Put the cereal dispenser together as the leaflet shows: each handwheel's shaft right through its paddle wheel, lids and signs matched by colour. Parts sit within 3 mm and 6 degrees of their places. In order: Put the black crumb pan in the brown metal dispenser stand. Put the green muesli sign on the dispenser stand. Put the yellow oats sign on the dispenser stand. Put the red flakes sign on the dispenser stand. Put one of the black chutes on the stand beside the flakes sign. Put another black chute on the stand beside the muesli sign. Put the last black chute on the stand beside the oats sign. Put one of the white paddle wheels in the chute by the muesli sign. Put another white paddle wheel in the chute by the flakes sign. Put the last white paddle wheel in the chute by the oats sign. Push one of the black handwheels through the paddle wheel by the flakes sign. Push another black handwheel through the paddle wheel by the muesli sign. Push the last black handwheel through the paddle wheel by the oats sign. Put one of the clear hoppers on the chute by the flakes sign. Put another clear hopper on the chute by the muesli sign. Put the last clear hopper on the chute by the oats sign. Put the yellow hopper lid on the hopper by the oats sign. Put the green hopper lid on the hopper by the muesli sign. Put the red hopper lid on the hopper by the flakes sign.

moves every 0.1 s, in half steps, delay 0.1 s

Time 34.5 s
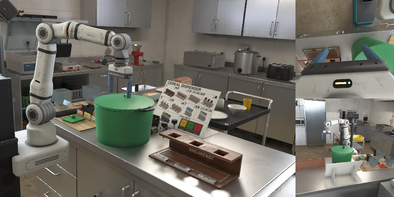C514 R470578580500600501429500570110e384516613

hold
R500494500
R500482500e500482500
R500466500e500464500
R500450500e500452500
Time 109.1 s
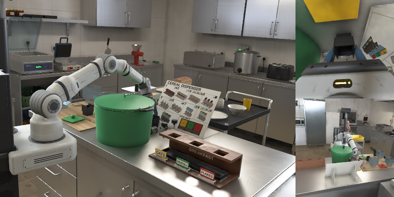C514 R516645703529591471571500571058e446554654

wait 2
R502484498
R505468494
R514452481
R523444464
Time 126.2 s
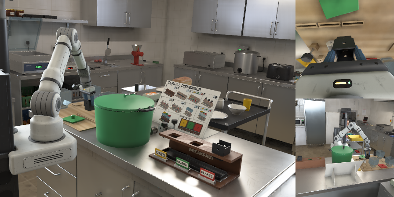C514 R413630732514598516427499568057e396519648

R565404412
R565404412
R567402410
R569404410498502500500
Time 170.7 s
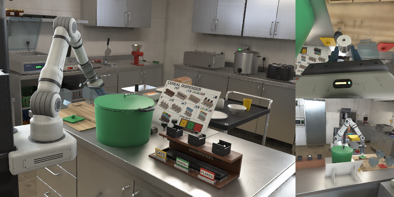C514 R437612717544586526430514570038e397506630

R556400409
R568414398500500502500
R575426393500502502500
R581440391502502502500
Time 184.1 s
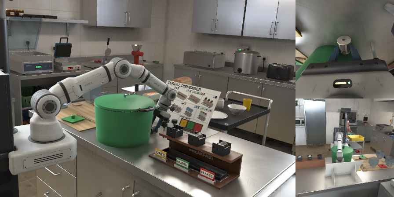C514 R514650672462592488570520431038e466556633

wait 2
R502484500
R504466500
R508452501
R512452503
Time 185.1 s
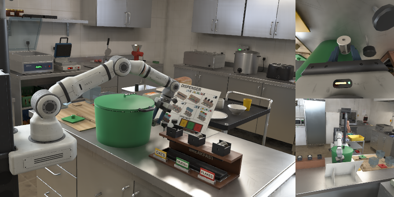C514 R517636672462592488570520431038e465553632

R526432450500500496500
R523434436499500494500
R521446440499500494500
R516460448500502496500
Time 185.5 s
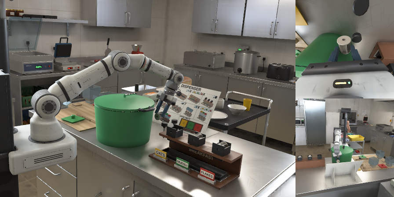C514 R523622660466593489570518431038e464544624

R516464446498502496500
R518458432497502494500
R523450414497500492500
R524452404497502494500
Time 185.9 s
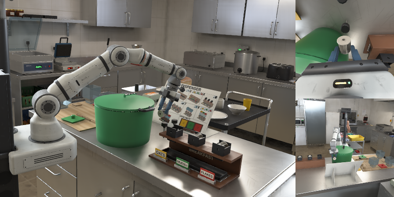C514 R526615650468594488570515430038e463539619

R524462406496502494500
R521474414494502497500
R514482431494500497500
R513488439494500497500
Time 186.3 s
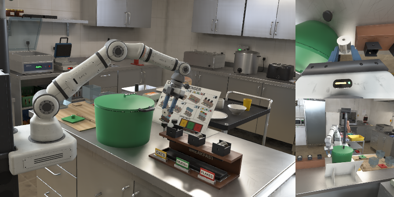C514 R530608630471595485569510429038e462531608

R514488429494500497500
R518490410492500497500
R521490396492498497500
R521494396490498497500
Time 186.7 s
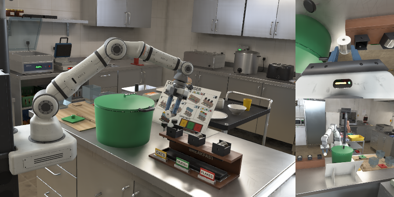C514 R534606613474595481570505429038e462529602

R517500412492498499500
R514508433494498499500
R508514457496498498500
R504516476
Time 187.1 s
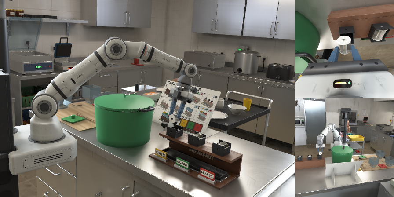C514 R536607600475594477571501429038e463529597

R501512490
R502510496
R500504500
hold
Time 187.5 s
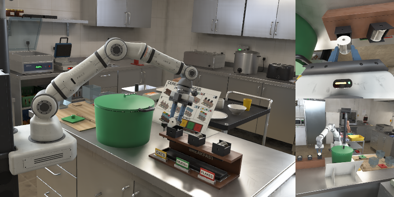C514 R537609598475594476571500429038e464529596

hold
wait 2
R500500500502500498500
R498502500504500496500
R498506500
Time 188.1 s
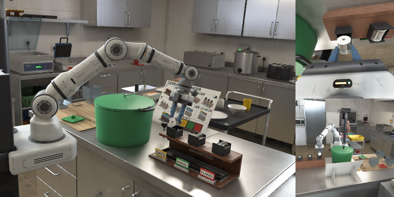C514 R537609598476594476571500429038e463529596

R498512500
R500522500
R500528500
R500530500
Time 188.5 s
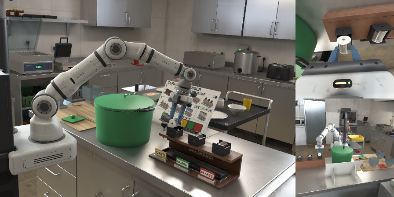C514 R536613598477595477571500429038e463529596

R500528500
R498526498
R498522498
R500516498
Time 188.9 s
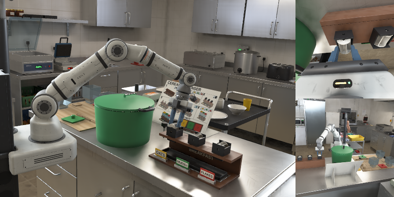C514 R536618598477595477571500429038e465530596

R500510500
hold
hold
hold
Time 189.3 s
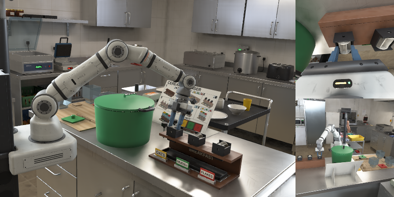C514 R536620597477595477571500429038e465531596

hold
hold
R500500500500498500515
R500500500500498500509
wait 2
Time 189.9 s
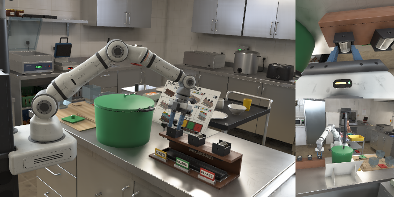C514 R536620598477595477571500430047e465531596

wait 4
R504482504
R507466511
R504456528500496498500
R498460544500490498503
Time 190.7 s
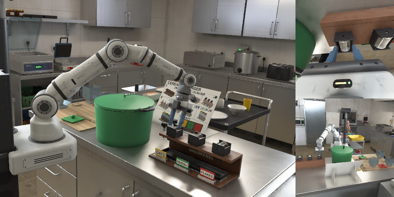C514 R537616599477595477572500430047e464530597

R494468567498484498500
R491480581498480498500
R491494579498482500500
R491502565498484500500
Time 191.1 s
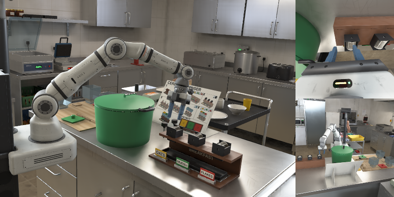C514 R536611613482595474579498439050e461529604

R493510557496486502500
R493512559496484502500
R492518569496482504500
R492520573496482502500
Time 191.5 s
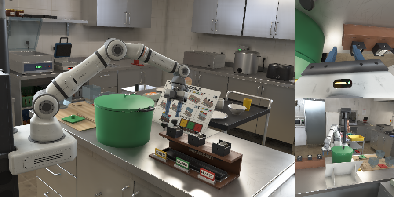C514 R535612625483594470585498448050e462532612

R493518565496484502500
R494516553496488502500
R493518555496488502500
R492524567496484502500
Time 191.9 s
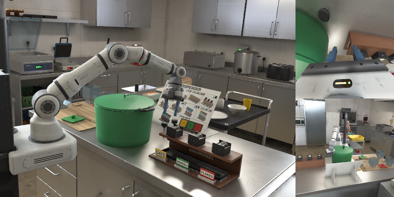C514 R533616637485592465590498457050e462538619

R489530587496480504500
R490534595496480504500
R491534585496482502500
R491530565496486502500
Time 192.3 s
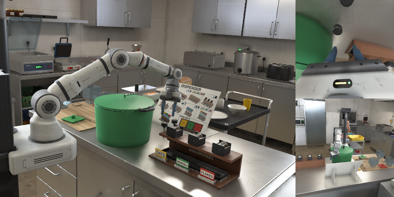C514 R532622654487591461595500469050e463548631

R493524539498490502500
R496522518
R496516504500498500500
R496510500
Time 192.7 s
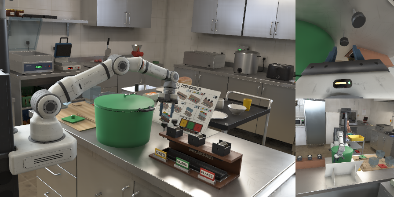C514 R531627661489590459597500474050e463553634

hold
hold
R500500498
hold
hold
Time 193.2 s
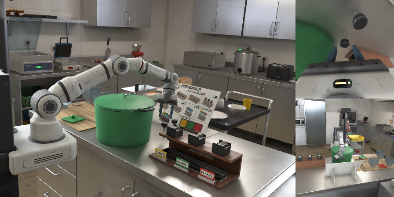C514 R530628661489590459597500475050e463553634

hold
R499516492
R497532484
R494540480
R494536482502500500500
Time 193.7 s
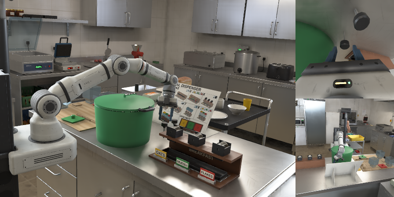C514 R530633659489590459597500475050e463552634

R495532484
R497528486
R499518490
R500508496
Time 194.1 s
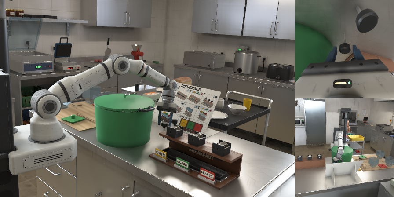C514 R529639656489591459597500475050e464552633

hold
R498500500500500500460
R500498500500500500460
R500498500500500500460
R500498500500500500460
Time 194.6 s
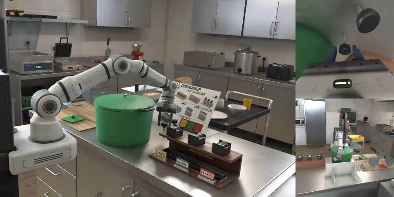C514 R529639656489591459597500475043e464552633

R498500500500500500461
hold
hold
hold
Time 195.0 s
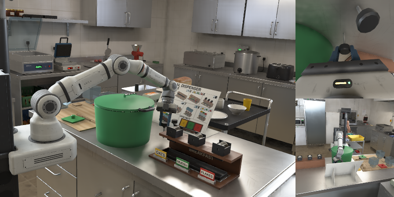C514 R529639656489591459597500475034e464552633

R502488498
R503474494502500498500
R510466481505502494500
R515466467509504489500
R527462445515508485500
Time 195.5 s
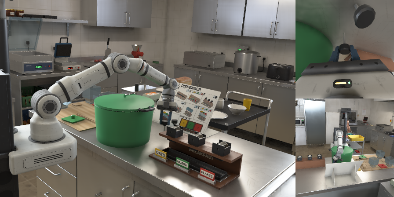C514 R530634654491592461596498474034e463546629

R534454429522510480500
R537450415528510476500
R534450409532510475500
R532454407532510475500
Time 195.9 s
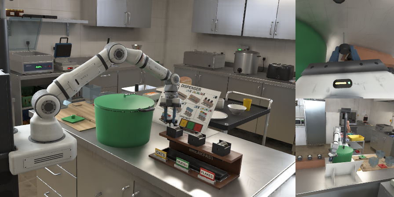C514 R537626640503597476594489467034e458530614

R532456407532508477500
R530456407534508479500
R528456409534508479500
R528460407534510479500
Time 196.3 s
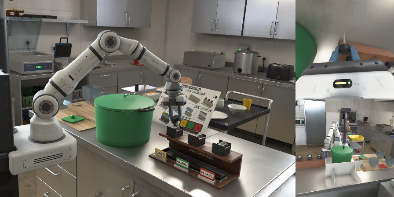C514 R543617621517598499589484458034e452518598

R526464405534508479500
R526468403535508481500
R524474400535508481500
R524480400535508481500
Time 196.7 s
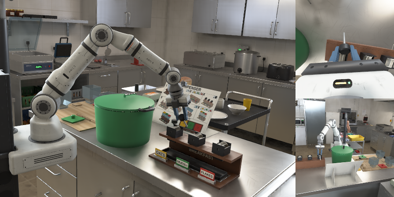C514 R548610602532593520584483449034e448513584

R519488396536508481500
R519494394536508481500
R515502394535506481500
R512506407531506481500
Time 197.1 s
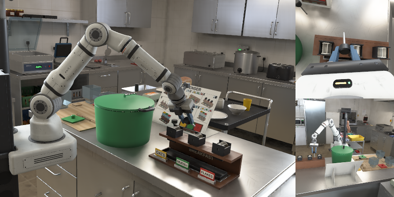C514 R552608581545580540579486440034e448514570

R509508421525504484500
R507510439519504488500
R506510447517502490500
R507514439519502490500
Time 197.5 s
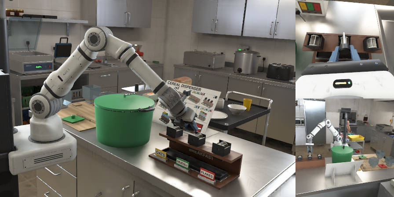C514 R554609567553568550576487436034e450517562

R509518421525504488500
R512526403529504487500
R515532396529504485500
R518536404525504488500
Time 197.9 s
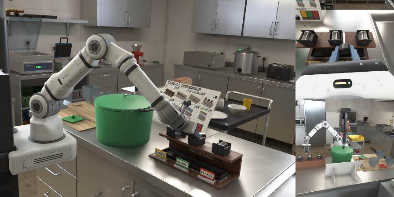C514 R556614550560553560574493433034e456529546

R521538420521504492500
R525540440514504497500
R528538457
R528530480502502502500
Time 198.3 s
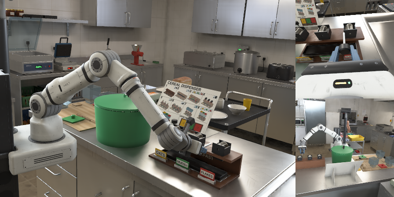C514 R561621534564542564572498430034e461543536

R524518496
R514508505
R508500505
hold
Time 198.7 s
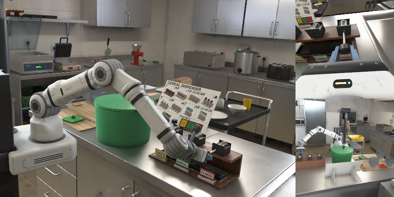C514 R565625533564543564571499430034e463546535

hold
hold
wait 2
R502500504502500500500
R506502505
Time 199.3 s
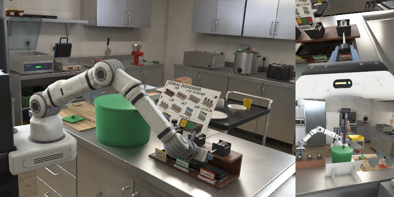C514 R565624534564542564571499430034e463547535

R509502509502502498500
R509500509
R511498513
R513498513
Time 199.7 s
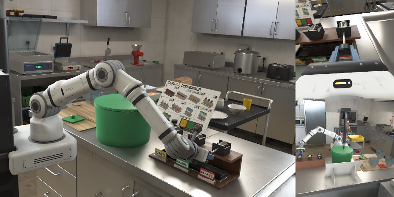C514 R567625535565541564571499429034e464547536

R520500518
R524500524
R527498530
R527498530
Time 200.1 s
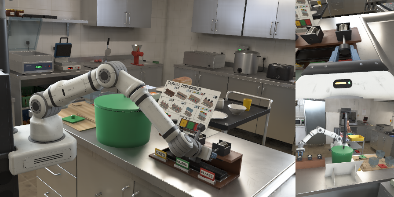C514 R572625540564541564571499429034e467549539

R524500524
R520500522
R518500519
R515498515
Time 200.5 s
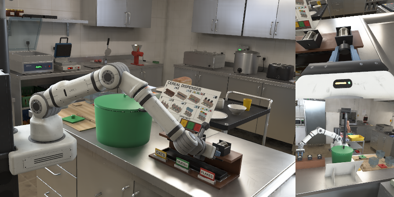C514 R576625545564541564571499429034e469550542

R511500511
R507498507
hold
hold
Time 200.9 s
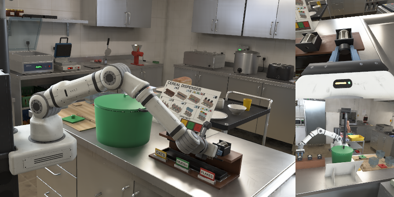C514 R578625546565541564571499429034e470551543

R500500500
hold
hold
R500498500500500500514
R500498500500500500511
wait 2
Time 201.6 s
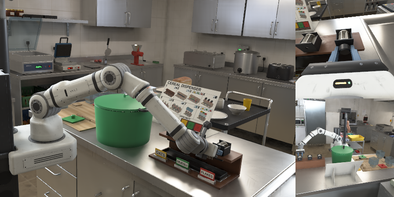C514 R578625546564541564571499429045e470551543

hold
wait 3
R487492485
R474480474498500500500
R468466473496498500500
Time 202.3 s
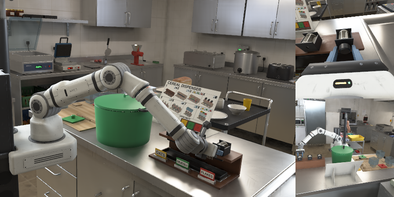C514 R576623544565541564571499429045e468549541

R471460486494496501500
R480460500490496501500
R485462509488496501500
R487464531482494500500
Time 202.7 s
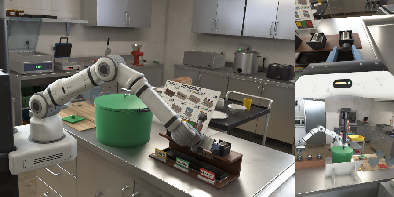C514 R571615543563546563572495431045e464541543

R486470549474492498505
R486474569468488499500
R487480581464486499500
R487486585464484499500
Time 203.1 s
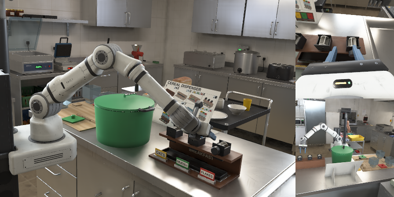C514 R568610555559557557577481439050e460530552

R487490587464482499500
R486492590464482499500
R488492589464480501500
R486494590464480501500
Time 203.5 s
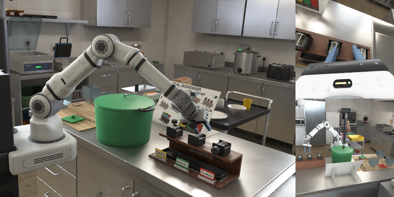C514 R566609571554569549582469453050e457524562

R488496589464480501500
R486500592464480501500
R484502592466478501500
R482506592466478501500
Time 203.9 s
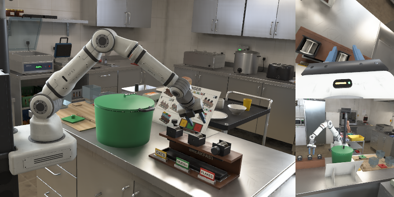C514 R563609591547581536588459477050e454518577

R482508590466478501500
R482508592466478501500
R482512592468478501500
R480514594468478503500
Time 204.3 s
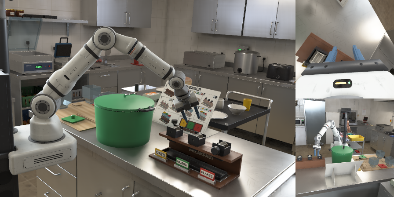C514 R559611610542588522590457500050e453517588

R478516592468476503500
R478518592466476503500
R478520592466476501500
R478522594468476503500
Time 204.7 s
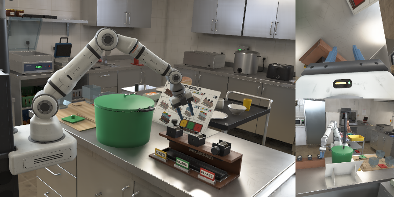C514 R555614628537592508589462524050e453520601

R476522594468476503500
R476524592468476505500
R474524593468476505500
R476524594468476507500
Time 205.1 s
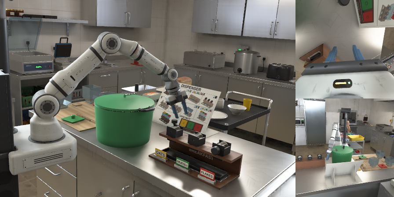C514 R550619647535594493584472546050e454526614

R476522594468476507500
R476522592468478507500
R475520588470478507500
R478516574475482508500
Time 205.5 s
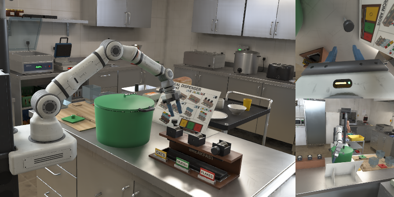C514 R545623665532592478577488563050e456536629

R483512560481486508500
R488508543486490505500
R491506531492492503500
R496508518496496500500
